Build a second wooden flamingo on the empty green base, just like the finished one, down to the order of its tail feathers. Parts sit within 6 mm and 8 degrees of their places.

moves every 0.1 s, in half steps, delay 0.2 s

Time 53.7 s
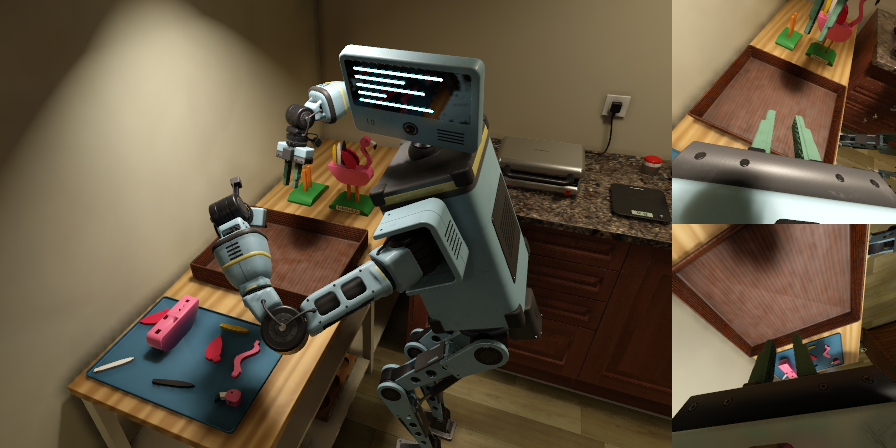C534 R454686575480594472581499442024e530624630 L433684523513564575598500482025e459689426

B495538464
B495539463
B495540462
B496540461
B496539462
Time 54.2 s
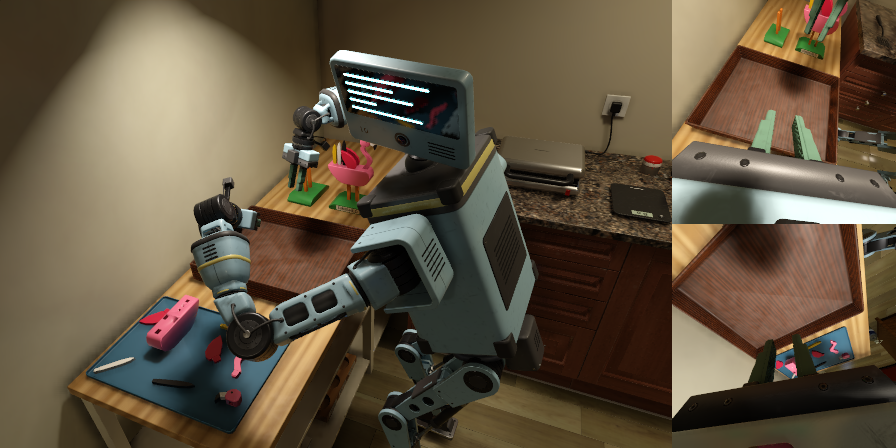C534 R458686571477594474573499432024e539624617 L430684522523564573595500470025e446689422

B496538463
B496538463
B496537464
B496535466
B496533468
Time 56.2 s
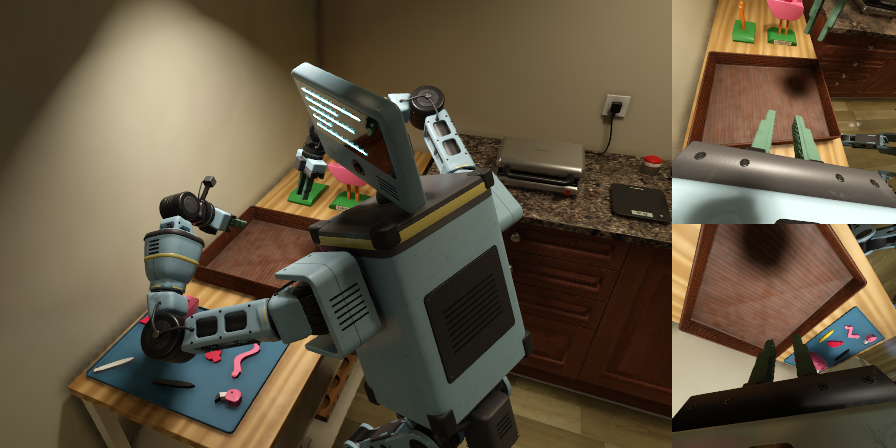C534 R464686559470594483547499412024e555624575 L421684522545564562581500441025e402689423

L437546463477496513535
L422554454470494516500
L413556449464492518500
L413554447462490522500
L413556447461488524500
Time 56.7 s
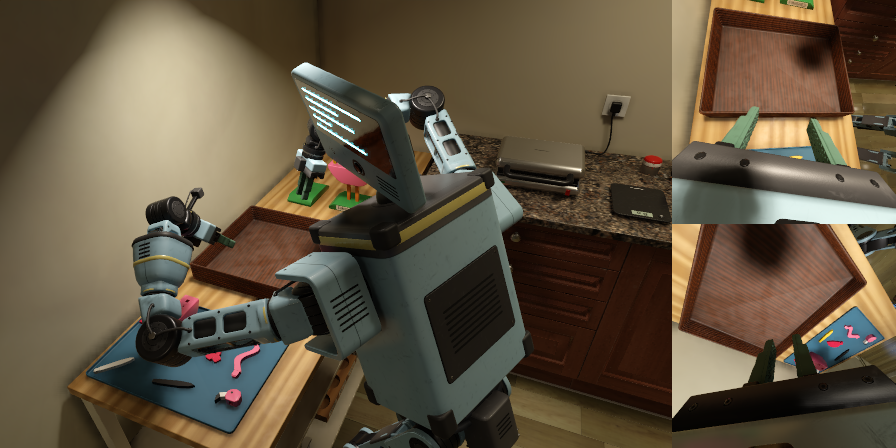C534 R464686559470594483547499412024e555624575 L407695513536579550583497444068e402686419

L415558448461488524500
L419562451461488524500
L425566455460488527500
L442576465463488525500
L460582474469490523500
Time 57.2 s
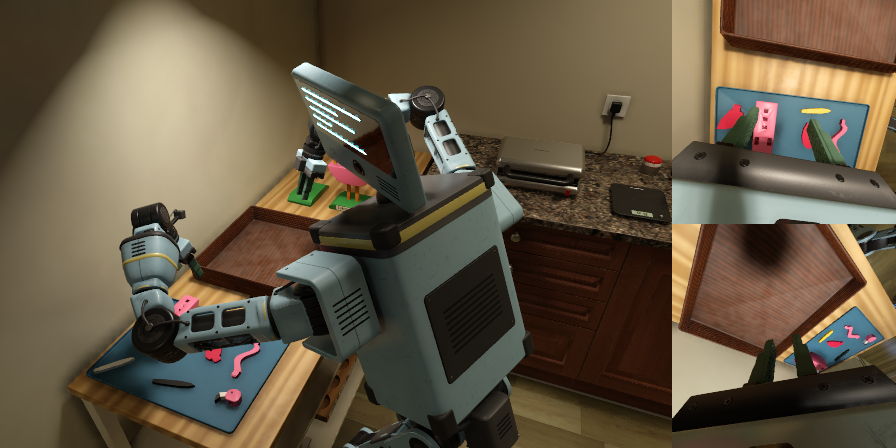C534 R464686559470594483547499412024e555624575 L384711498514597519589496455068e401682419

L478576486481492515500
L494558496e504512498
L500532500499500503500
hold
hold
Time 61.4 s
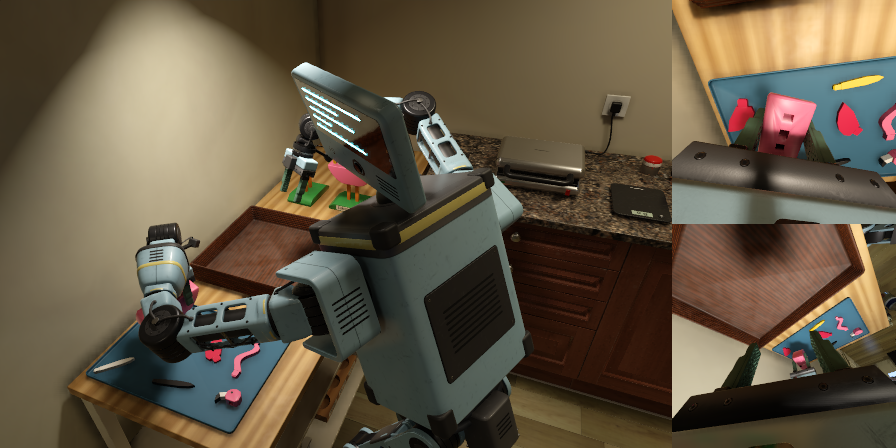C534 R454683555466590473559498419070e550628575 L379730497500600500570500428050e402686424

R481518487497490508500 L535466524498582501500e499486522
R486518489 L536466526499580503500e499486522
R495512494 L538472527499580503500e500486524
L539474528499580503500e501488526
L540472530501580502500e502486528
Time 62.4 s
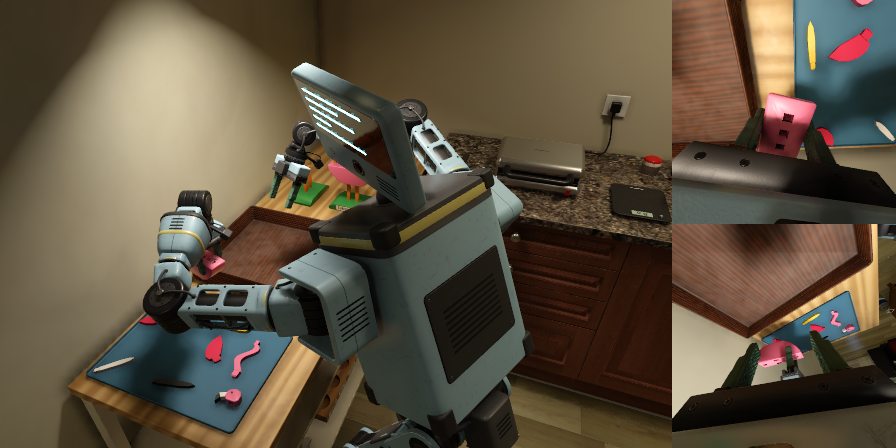C534 R447686551463587467567500425070e544633575 L398715512500600500432500426050e401678437

L546478534501578502500e508484536
R500500500 L546476534501578502500e507470534
L549476535501578502500e509468535
L550472537503578501500e514474540
L550474537502576499500e516482545
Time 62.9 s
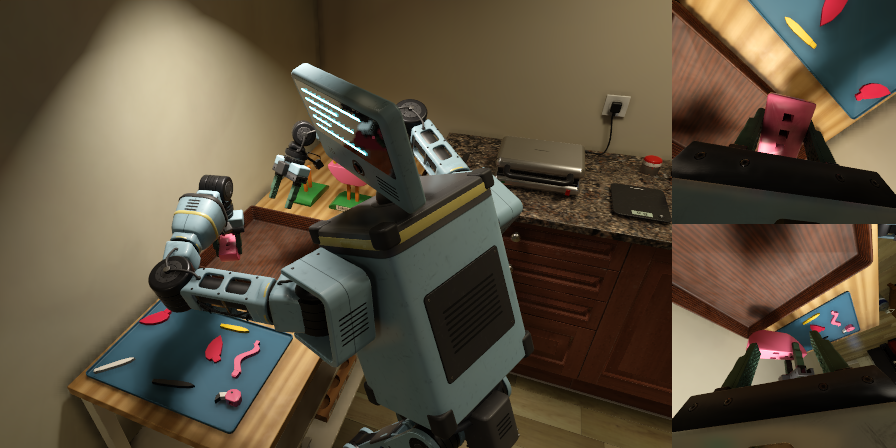C534 R447686551463587467567500425070e544634575 L411709521500600500400500491050e403671446

L550474537500574500500e518480545
L551470536501572502500e519464542
L550466537503566501500e520460539
L542474529502552499500e518476531
L529480520502536499500e514488527
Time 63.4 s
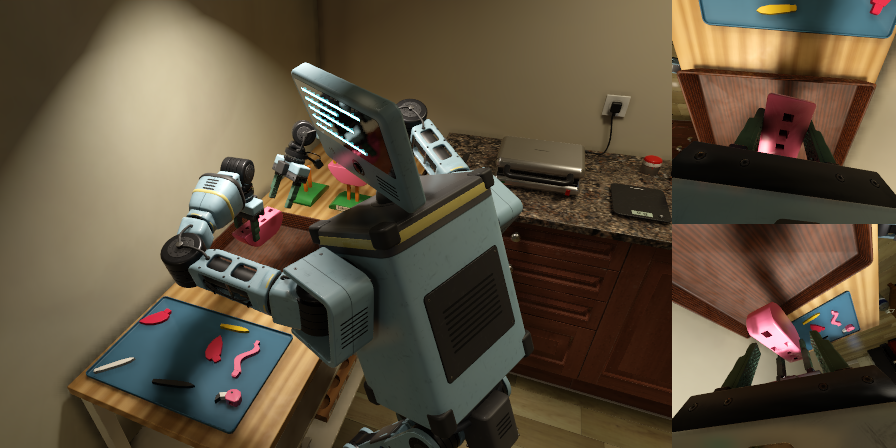C534 R447686551463587467567500425070e544633575 L424702532500600500418500557050e407664458

L514486511502520499500e508494512
Le502500505
hold
hold
L500498500
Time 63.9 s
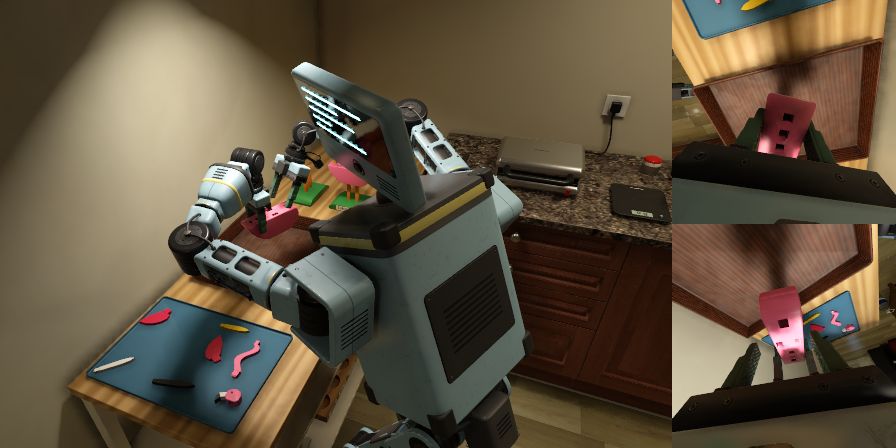C534 R447686551463587467567500425070e544633575 L429698536500600500434500575050e410660463

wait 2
R500514496499502498500
R500530489497504497500
R493546484
R483550481
R481546482
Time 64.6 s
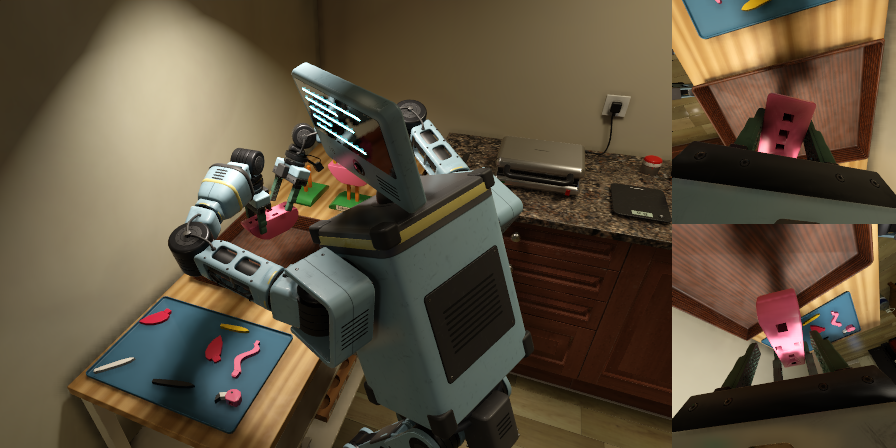C534 R447689550463587467566499424070e543634576 L429698536500600500433500575050e410660463

R484536485
R492518493
hold
R500500500
hold
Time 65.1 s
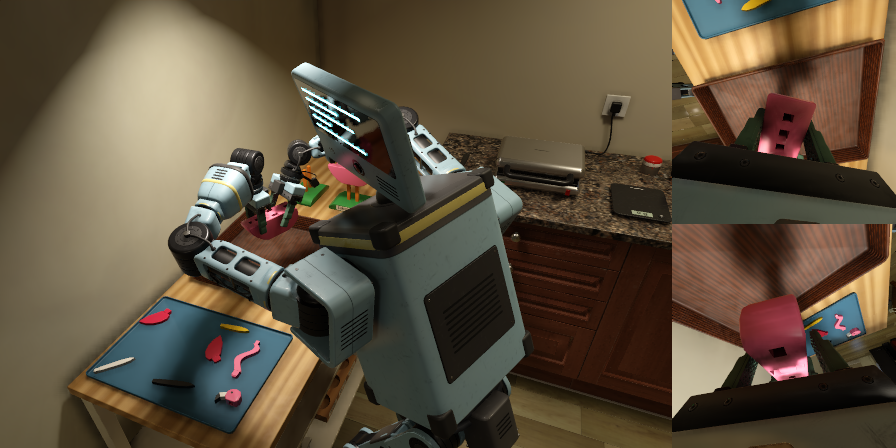C534 R444699546463587466565498424070e539639575 L429699536500600500433500575050e410660463

R500500500500500500460
R500500500500500500460
R500500500500500500460
R502500499500500500460
R502500499500500500490
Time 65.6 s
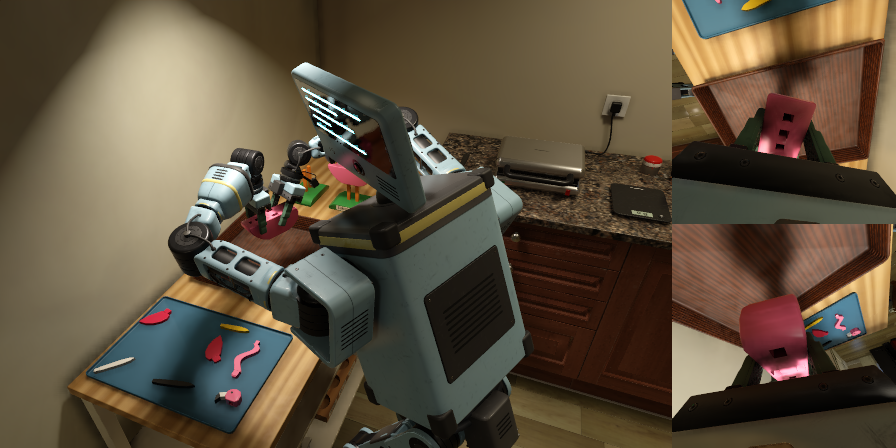C534 R444699546463587466565498424050e539639575 L429698536500600500433500575050e410660463

R500500500500500500490
R500500500500500500490
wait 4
L500500500500500500518
hold
hold
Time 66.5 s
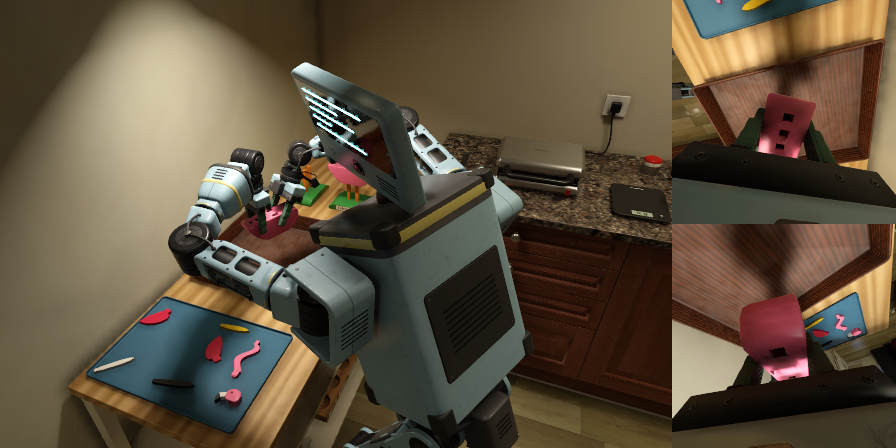C534 R444699546463587467565499424050e539638575 L429699536500600500433500575050e410660463

hold
R506496504 L493490494
R517496512 L480472485e491472480
R526496519500500500500 L470456476e488454468
R530498522 L465448472e489458470
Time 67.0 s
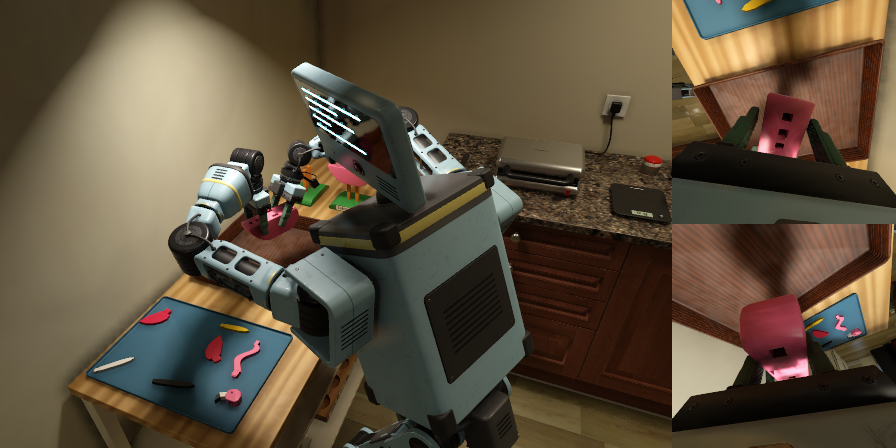C534 R444700546463587467565499424050e539639575 L429698535500600500433500575068e410660463

R533494525 L463448471500494500500e490458469
R538488527 L462456469500482500500e491460465
R540468526 L464466464500464500500
R540458521 L468490453499442498500
R537454518 L471514445499430498500
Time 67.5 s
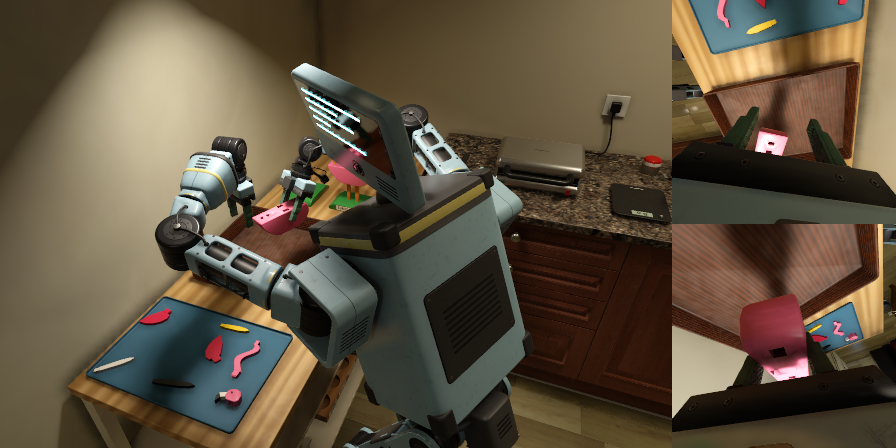C534 R452698552463587467565499424050e548638579 L419685528500600501429500570068e407648454

R532454516 L476530443500426500500
R525464513 L481546443500428500500e480516441
R520474511 L486554445499428498500
R514482507 L489560446499430498500
L490566449499432498500
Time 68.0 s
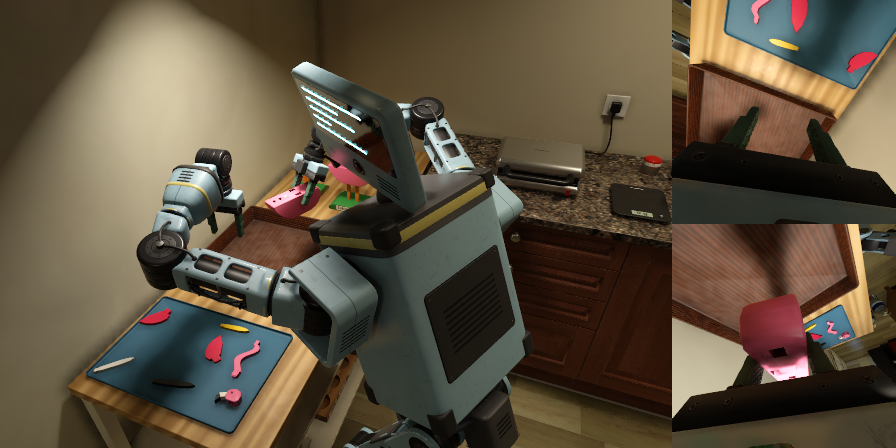C534 R461688557463587467565499424050e558634580 L412689514500600501401500517068e402651439

L491570451500432500500
L494574452500434500500e493526446
R500498500 L496576453499434498500e496528451
L498578457499436498500e497538455
L497580460499436498500
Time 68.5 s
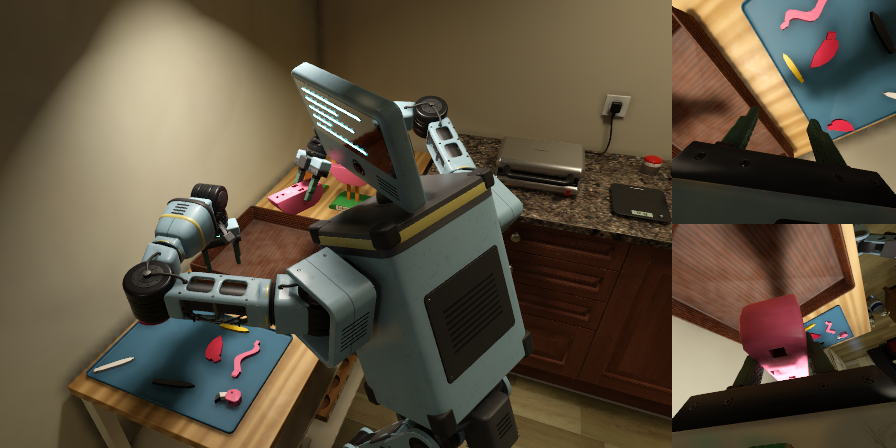C534 R463686558463587467565499424050e559633581 L410708500500600500411500455068e399658424

L497584464500436500500
L498586470500438500500
L499584478500440500500
L501578487499454498500
L501566493500474500500
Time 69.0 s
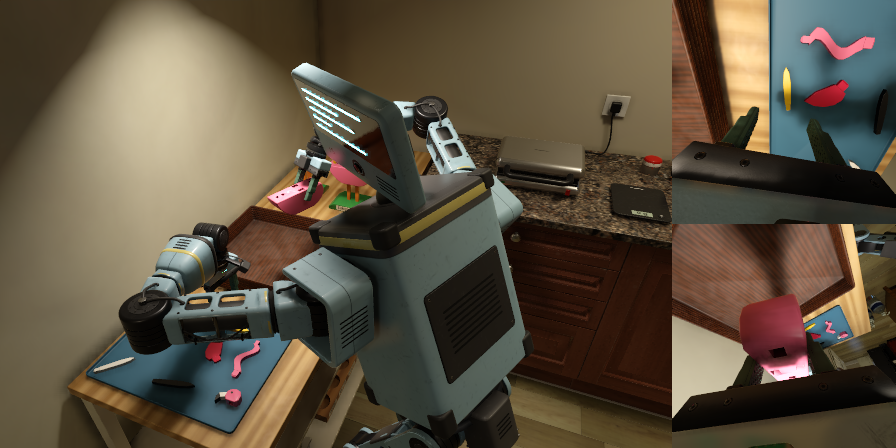C534 R463686558463587467565499424050e559633581 L410730490500600500452500412068e399668414

L502546499
L500520500500498500500
L500504500
hold
hold
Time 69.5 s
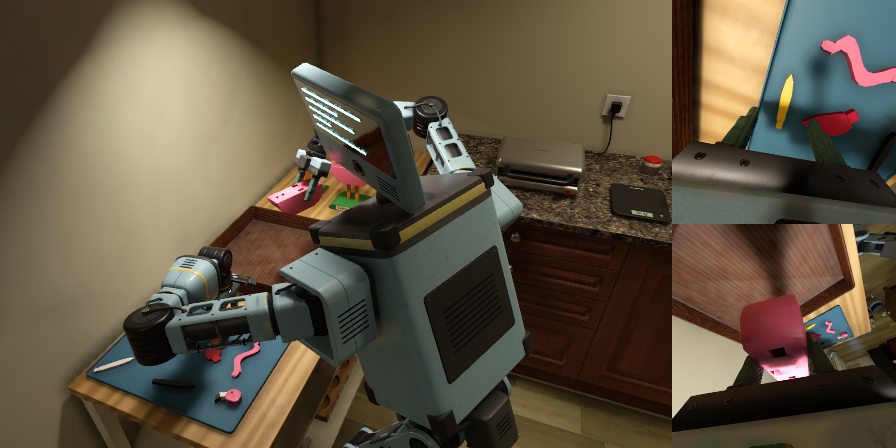C534 R463686558463587467565499424050e559633581 L410745488500600500473500404068e400675413

hold
L500500500500500500464
hold
hold
hold
hold
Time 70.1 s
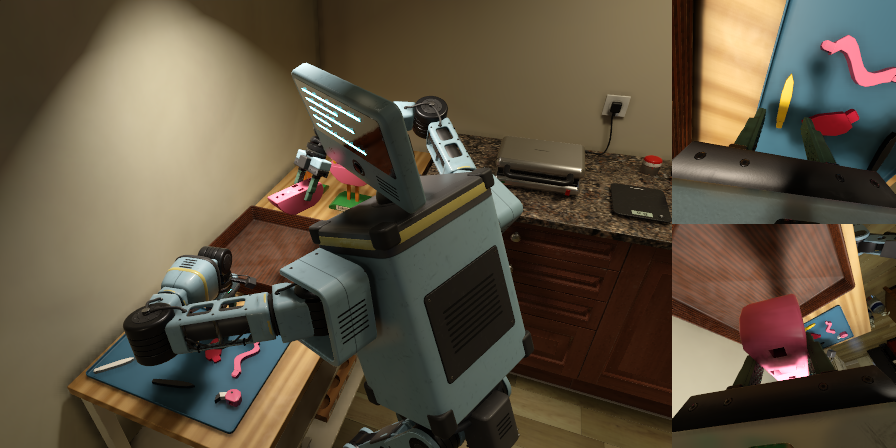C534 R463686558463587467565499424050e559633581 L410745488500600500473500404036e400675413

hold
L498508501
L497526503e501504506
L498540505503500501500e501508506
L500540504
L500530500500500500500
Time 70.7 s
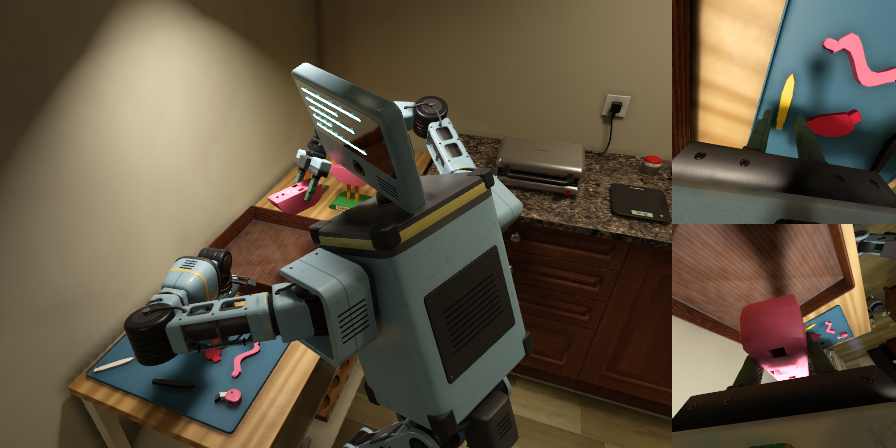C534 R463686558463587467565499424050e559633581 L409747488500600499473500404032e400675414

hold
hold
hold
L500500500500500500468
hold
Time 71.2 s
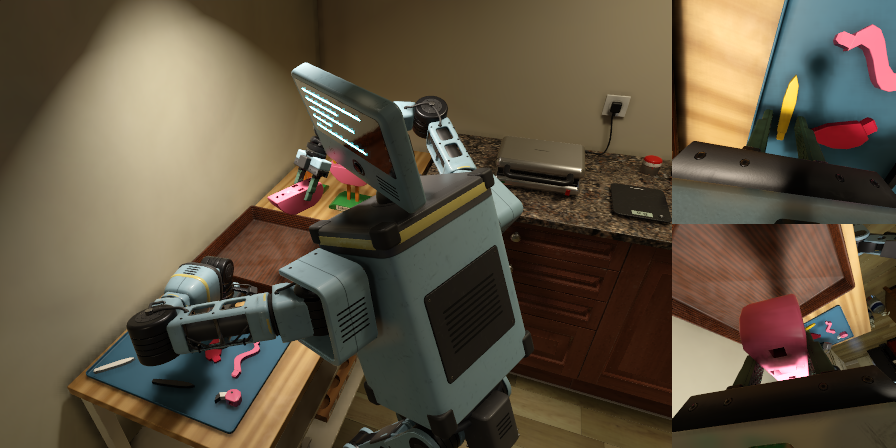C534 R463686558463587467565499424050e559633581 L409753488500600500473500404032e400677415

hold
hold
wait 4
L501474502504496498500
L502444504506488495500
L505422511514474487500
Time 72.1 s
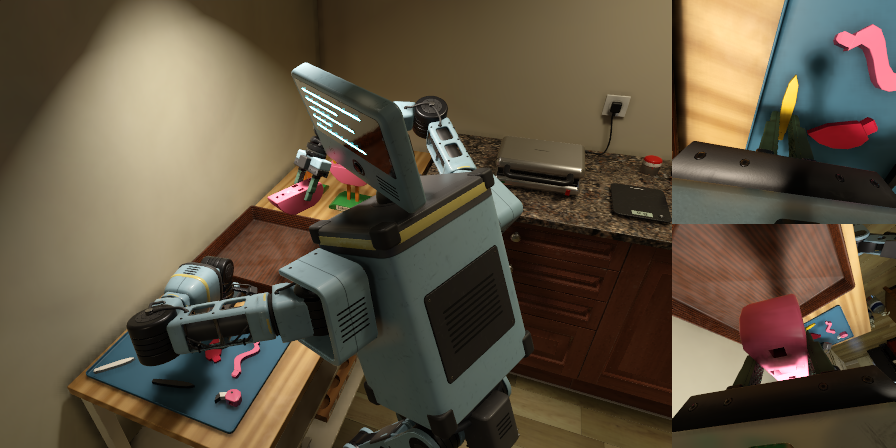C534 R463686558463587467565499424050e559633581 L409753488500600500473500404014e400677415

L512412521519462478500
L514410531521454473500
L515410539521452469500e501476482
L519414546521450464500e501478487
L518414549519450460500
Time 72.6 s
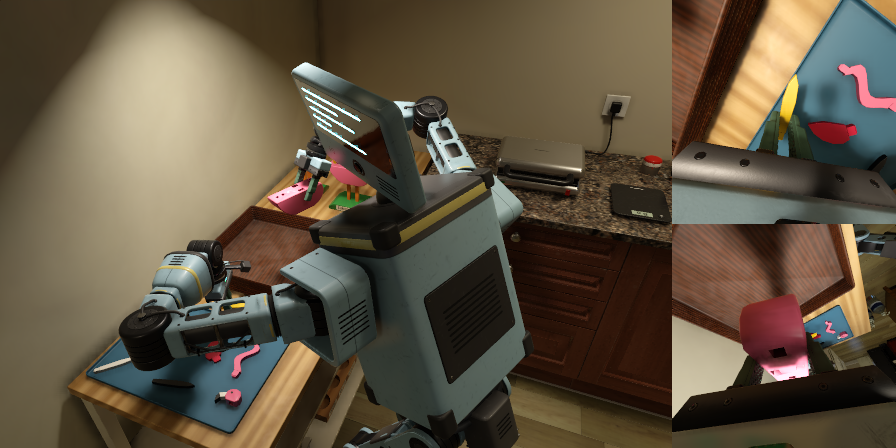C534 R463686558463587467565499424050e559633581 L412731494514597518506517402014e400671407

L519416551517454459500
L519414553514456458500
L520414555513458455500
L521412556511460456500
L518412554509464456500
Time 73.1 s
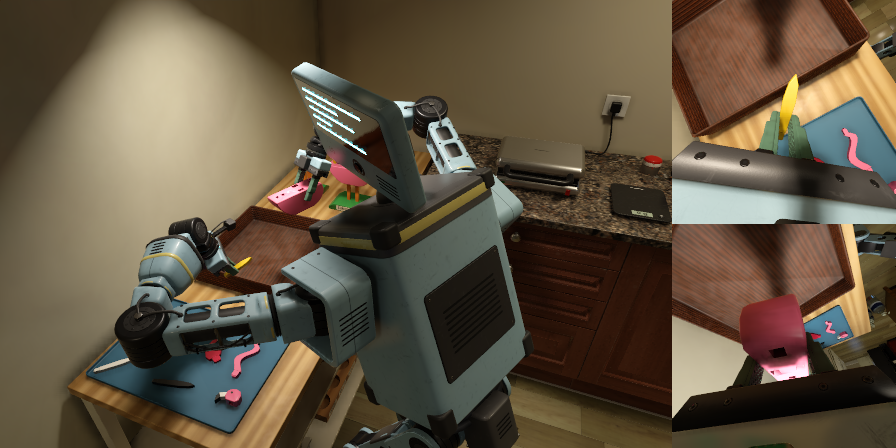C534 R463686558463587467565499424050e559633581 L416708508533583544555521419014e400668408

L516414550508470459500e497484523
L514428540505478467500
L511446528504486479500
L507472515501494488500
hold
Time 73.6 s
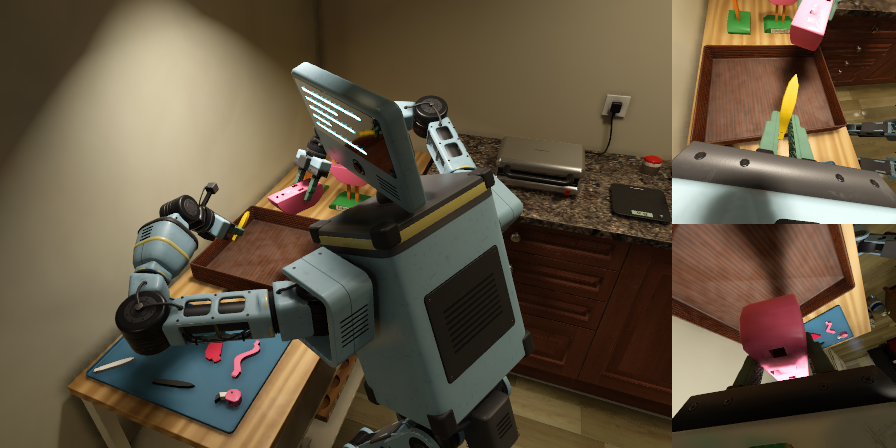C534 R463686558463587467565499424050e559633581 L420687520544567560578503438014e399665412

hold
L499500498
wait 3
B500498502
B501495505
B502491508
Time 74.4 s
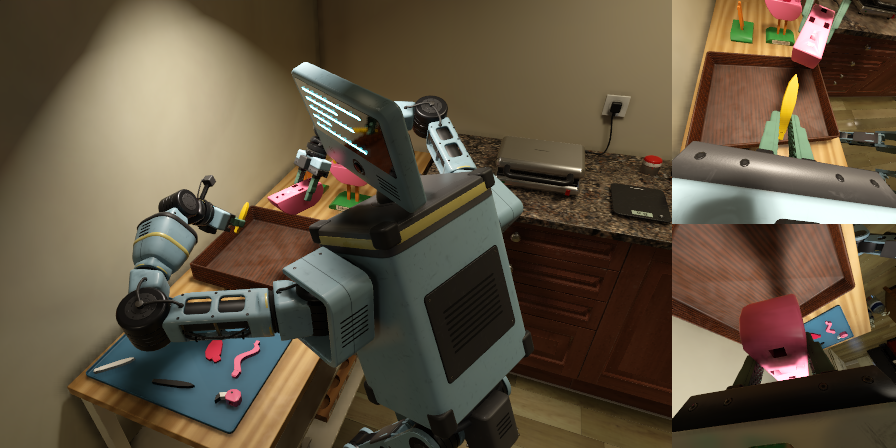C534 R463686558463587467565499424050e559633581 L421684522546564561580500440014e399665414

B502488511
B502484515
B503481519
B504478522
B504476524
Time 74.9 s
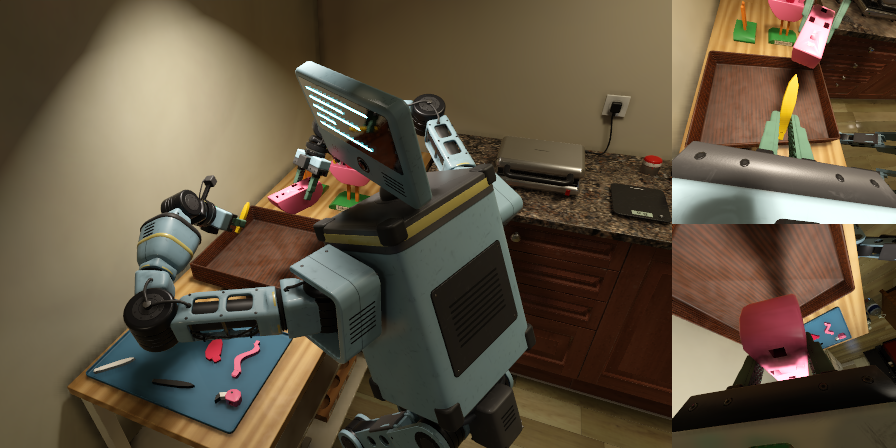C534 R463686560464587466568499427050e558633585 L421684522544564563582500443014e404665413

B504473526
B505470529
B506468532
B506466533
B506464535
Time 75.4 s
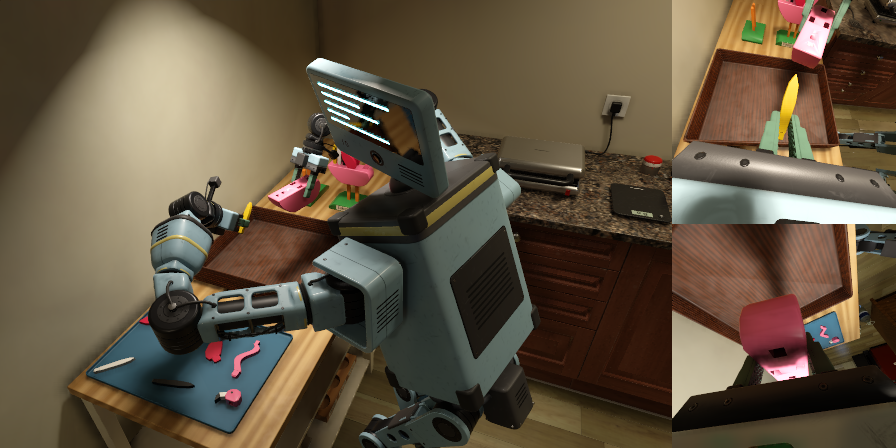C534 R461686563468587463574499433050e554633597 L424684522538564567587500451014e417665411

B506463536
B507462537
B507461538
B507461538
B507461538
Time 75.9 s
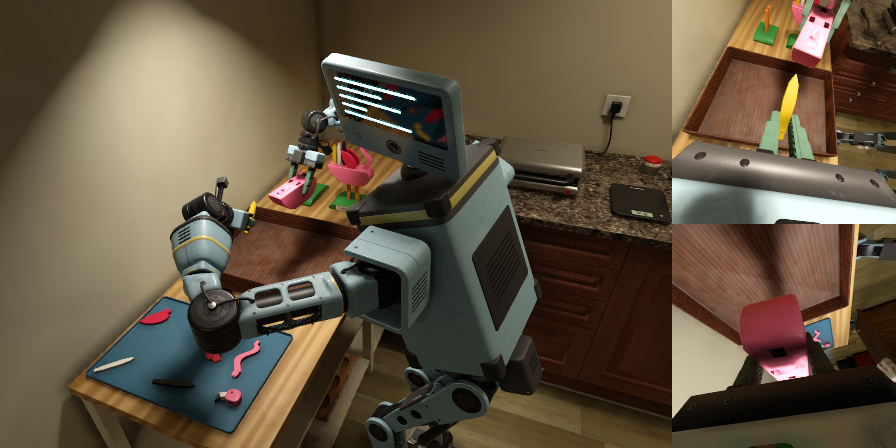C534 R459686568473587459583499444050e547633614 L428684522529564571593500463014e435665411

B507462538
B507462538
B507463536
B506464535
B506466533
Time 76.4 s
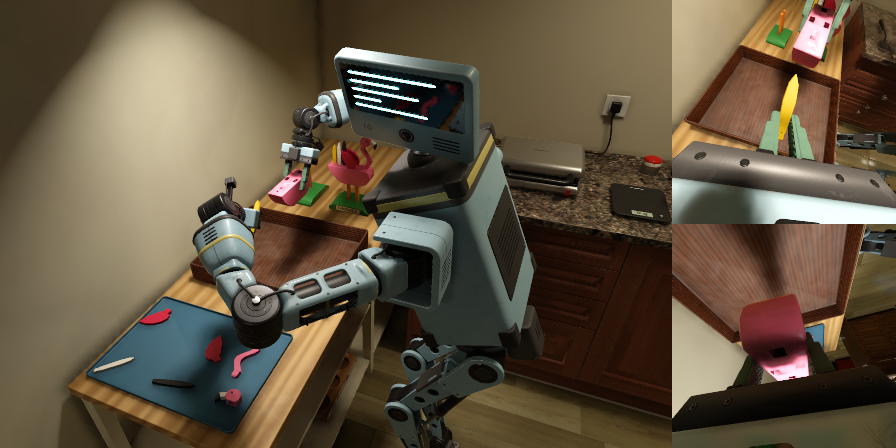C534 R456686573480587455590499457050e533633634 L431684522517564575598500478014e458665415

B506467532
B505469530
B505472527
B504475524
B504478522
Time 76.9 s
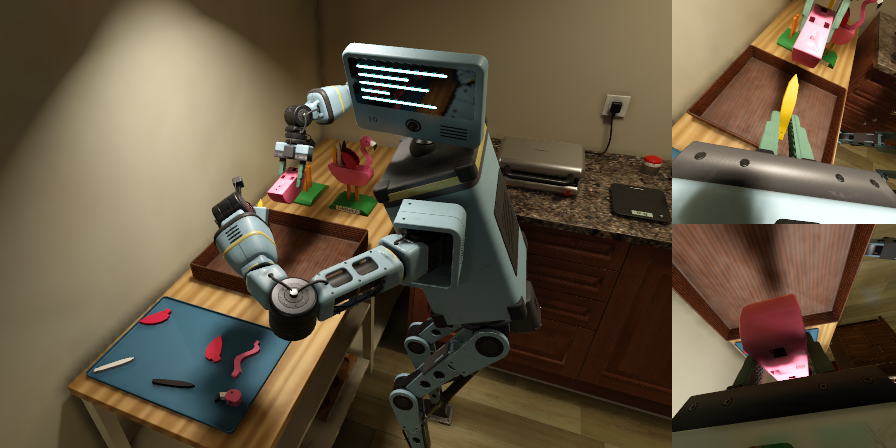C534 R453686577485587453595499468050e523633646 L435684524508564576599500490014e473665420

B503481519
B502484516
B502487513
B502491509
B501494505
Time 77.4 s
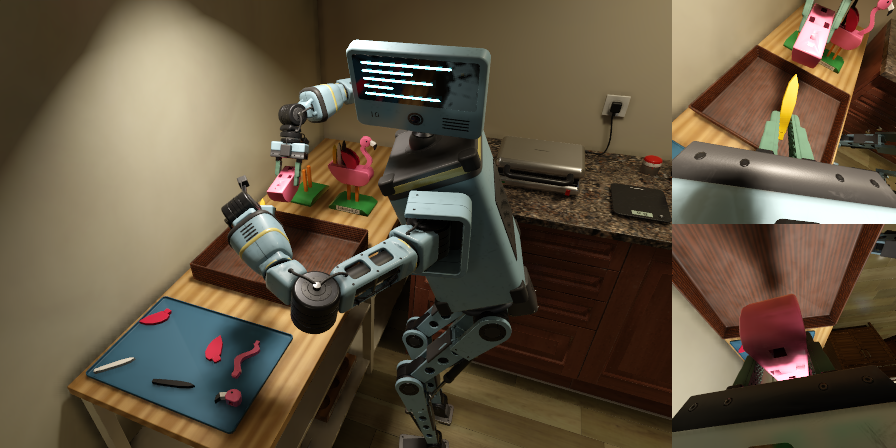C534 R450686578489587452597499475050e516633652 L436684524502564577600500497014e482665423

hold
hold
hold
hold
hold
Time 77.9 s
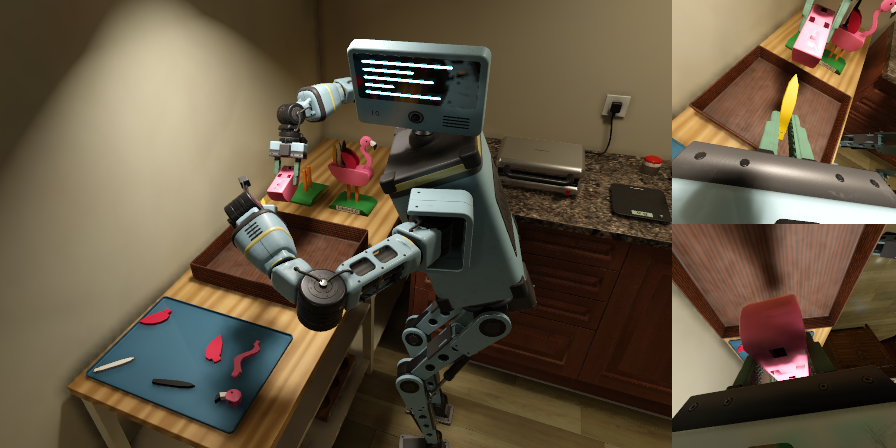C534 R450686579489587452597499477050e515633653 L437684525501564577600500498014e483665424

hold
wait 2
R503502531
R506504567500502500500
R508506601500506500500
R511504622500506500500
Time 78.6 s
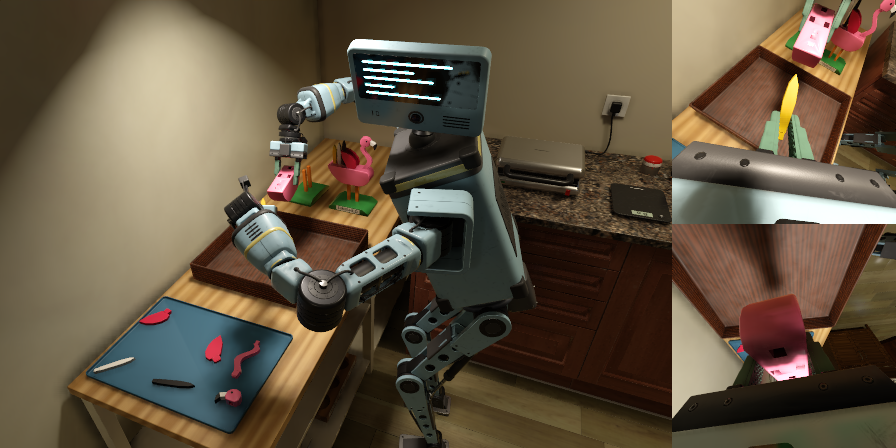C534 R450686581489587452597499477050e516634654 L437684524501564577600500498014e483665424

R514502634500506500500
R513500637500506500500
R513498635500508500500
R513498635500508500500e552514533
R511498636500508500500
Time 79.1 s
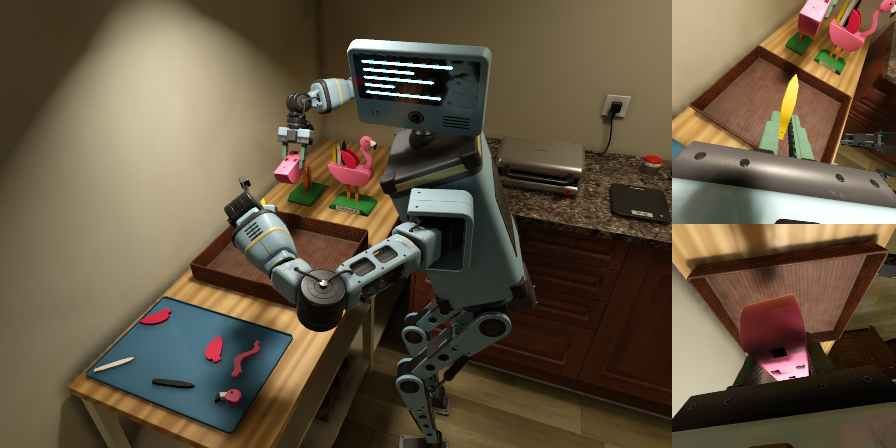C534 R453687613487587452596499472050e530640669 L437684525501564577600500498014e483665424

R511498636498508501500
R513504635498508501500
R513508635500508500500
R512516633500510500500
R510528625500510500500
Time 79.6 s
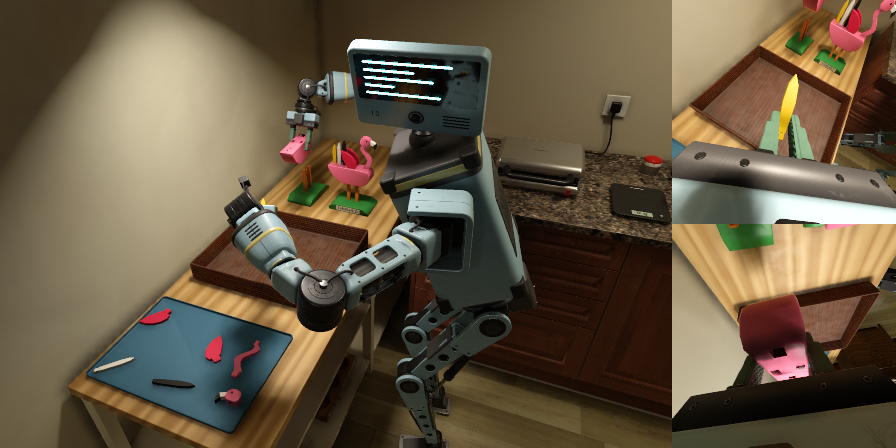C534 R456688649483586453594499465050e541645676 L437684525501564577600500498014e483665424

R508552600500510500500e496522502
R504568568501508502500e496522502
R500568535501506502500
R500554511
R499530498
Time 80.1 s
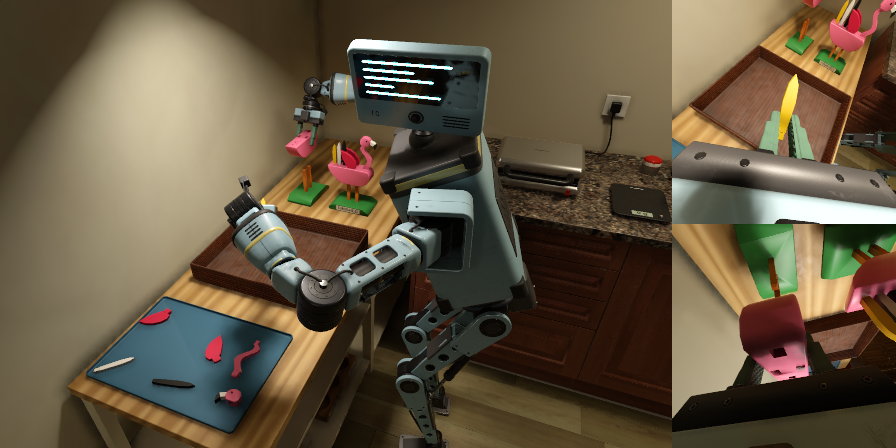C534 R458701680479586454590499457050e542652678 L437684525501564577600500498014e483665424

hold
R499498498
hold
hold
R502510499
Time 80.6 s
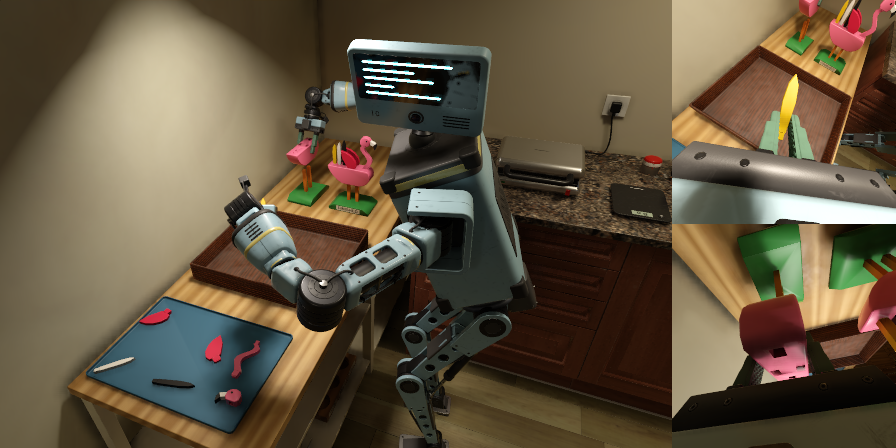C534 R458707680478587455590500456050e542654678 L437684525501564577600500498014e483665424

R505522498499500498500
R505528498
R504526498
R504522498498502501500
R502518499
R500508500
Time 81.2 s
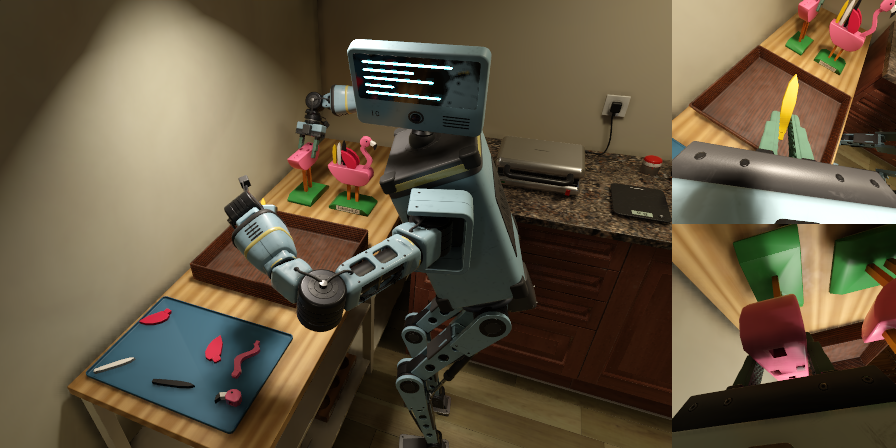C534 R459712679479587455590499456050e542656679 L437684525501564577600500498014e483665424

hold
hold
R503508501
R502518499
R500522500
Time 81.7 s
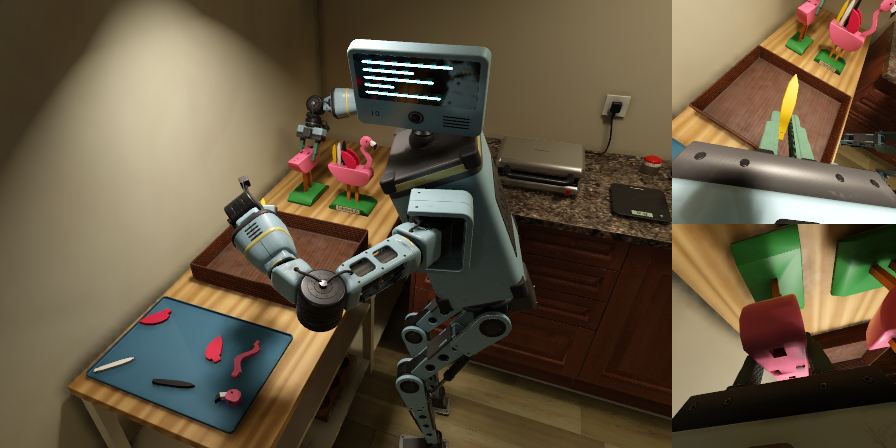C534 R459715679478586454589499455050e542658679 L437684525501564577600500498014e483665424

R500518500
R500510500
hold
hold
hold
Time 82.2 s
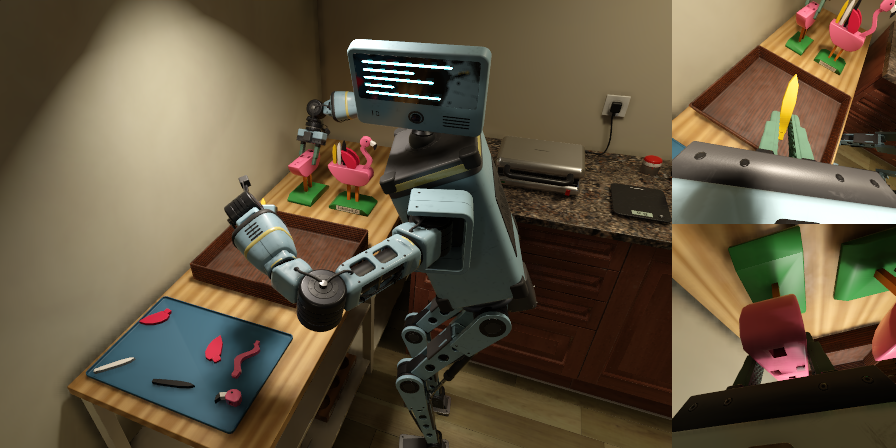C534 R459719679478586454589499455050e542659679 L437684525501564577600500498014e483665424

R502506499502500499516
hold
hold
hold
R500488500503500497500
R501466502512500492500
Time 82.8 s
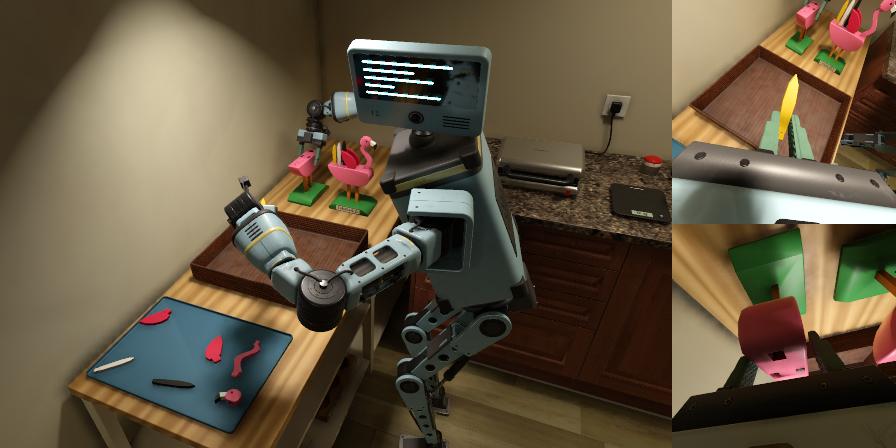C534 R459720679478587455589499455066e542659679 L437684525501564577600500498014e483665424

R497454499531498486500
R495458494553498476500
R493464490559500471500e460438470
R493470490548500476500e459444468
R497480493531500486500e473468479
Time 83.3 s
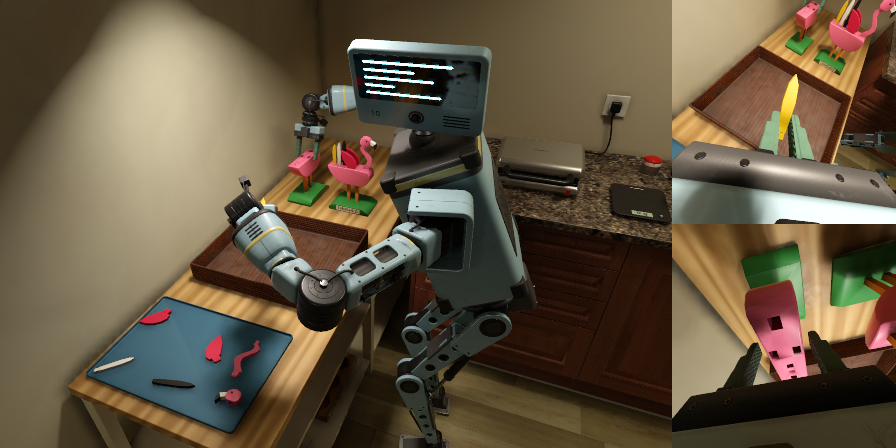C534 R459712679488596475590499456066e540652677 L437684525501564577600500498014e483665424

R499490498515500493500
hold
hold
hold
R499500498500500500460
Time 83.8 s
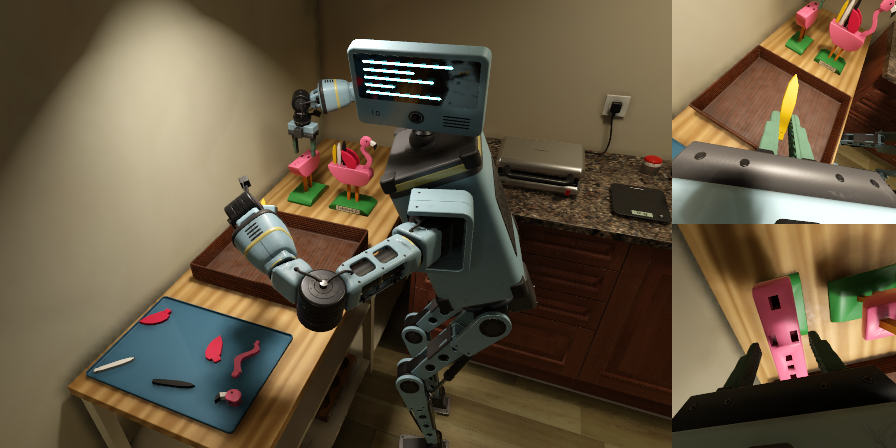C534 R458708677500600500590500456066e534644672 L437684525501564577600500498014e483665424

R500500500500500500460
R500500500500500500460
R500500500500500500460
R500500500500500500465
hold
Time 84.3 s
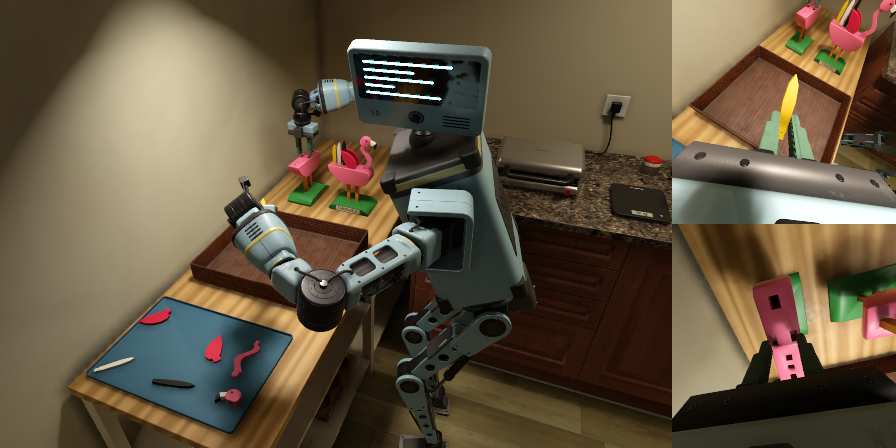C534 R458708677500600500590500456021e534644672 L437684525501564577600500498014e483665424

hold
hold
R500506500
R500512500
R500520500
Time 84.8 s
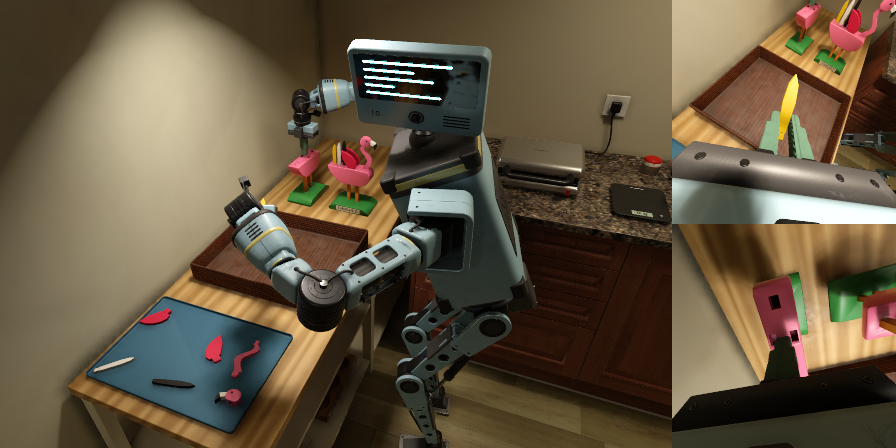C534 R458708677500600500590500456000e534644672 L437684525501564577600500498014e483665424

R500526500
R503528501
R503536503
R503540503499500498500
R502542504
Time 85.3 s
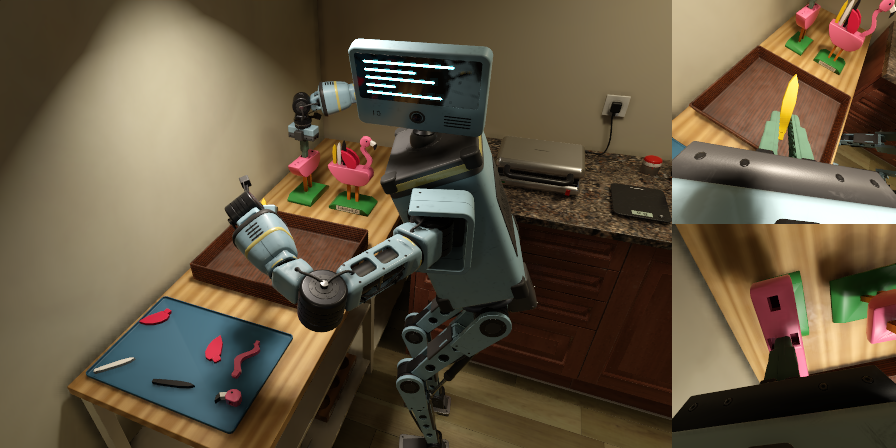C534 R458711677499600500590501456000e534645673 L437684524501564577600500498014e483665424

R502534504
R502520504
R502504504
R501486502
R501476502
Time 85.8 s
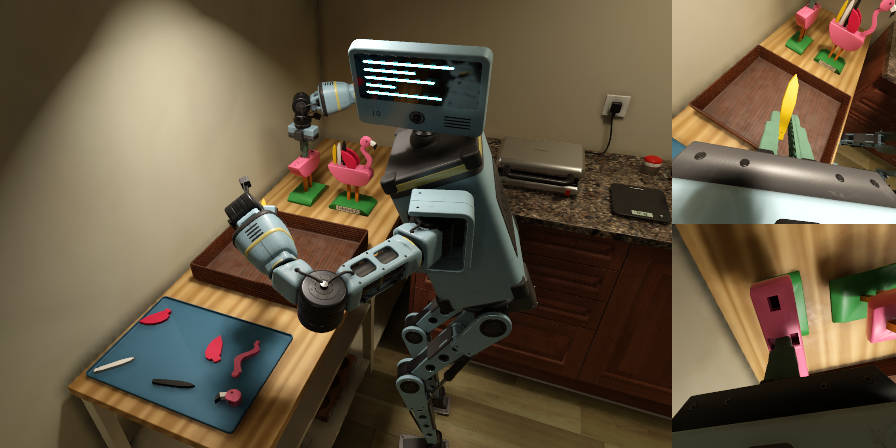C534 R458711677500600500590500456000e533645673 L437684524501564577600500498014e483665424

R500480500
hold
hold
hold
hold
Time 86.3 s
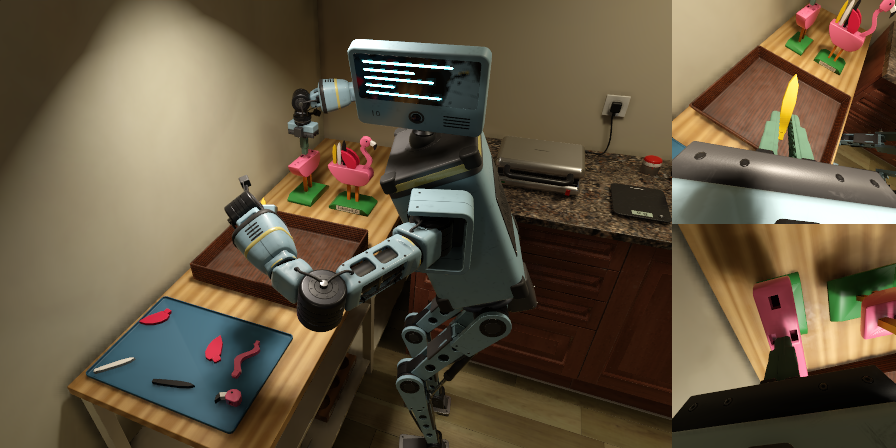C534 R458707677500600500590500456000e534644673 L437684524501564577600500498014e483665424

R500476496497492499530 L503506512
R498450486493480499500 L507512525
R492436462488464497500 L512520541
R489438437483450497500 L514526551
R486444416480444500500e478478479 L517530558500498500500
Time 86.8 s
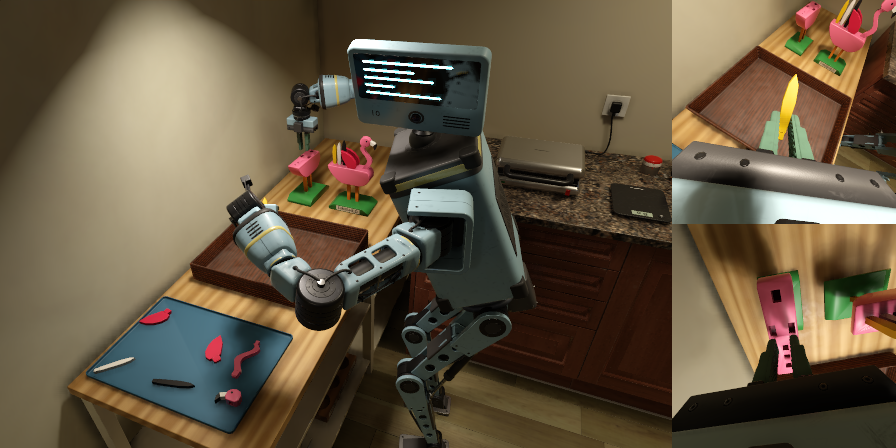C534 R457701675501600496594498465024e534643672 L438685528501564577600500498014e482665425

R483452404478444501500 L518530560
R483458398479448503500 L517526556
R481462395480450505500 L513522549
R480466393480450505500 L510518537e487496524
R481468390479450507500 L509512525e491494515
